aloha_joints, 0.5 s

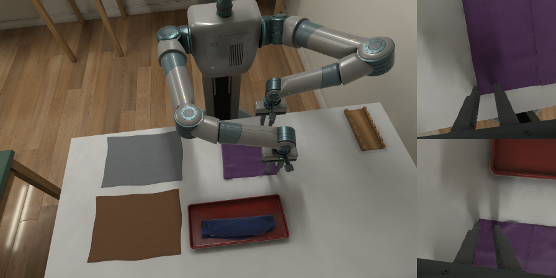R joints 90 -2 -94 75 -89 86 -98, 604 133 889, 0 0 -100, -8 -100 0, 28. L joints 113 32 -124 142 86 -62 100, 383 152 890, 0 0 -100, -8 -100 0, 28. Torso joints 664. Base. Camera 1036 -133 1934, -51 1 -86, 11 99 -6
[1.972, 0.564, -2.156, 2.479, 1.502, -1.087, 1.751, 0.22, 1.566, -0.042, -1.643, 1.315, -1.559, 1.500, -1.709, 0.22, 0.664, 0.000, 0.000, 0.000]

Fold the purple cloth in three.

[1.931, 0.557, -2.173, 2.473, 1.445, -1.084, 1.773, 0.22, 1.544, -0.042, -1.658, 1.315, -1.577, 1.481, -1.708, 0.22, 0.664, 0.000, 0.000, 0.000]
